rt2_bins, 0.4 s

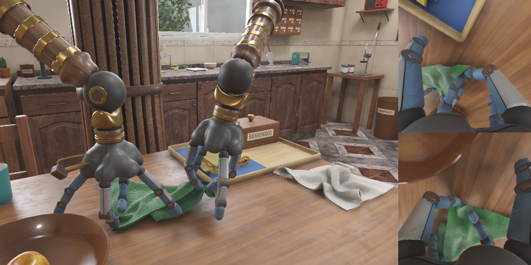R 598 -202 17, 0 0 -100, -87 49 0, 34, tips 0 -28 176, 135 0 166, 0 26 175, -136 0 166. L 633 10 47, -7 -24 -97, 26 93 -25, 5, tips 0 12 175, 116 0 177, 1 -13 175, -116 0 177. Base. Camera 1167 -307 389, -83 47 -30, 49 87 0

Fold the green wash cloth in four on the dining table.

0 132 126 127 128 129 125 216 128 129 128 121 128 131 128 127 128 133 128 131 128 128 128 128 128 128 255 128 128 128 128 128 128 128 128 128 128 128 128 128 128 128
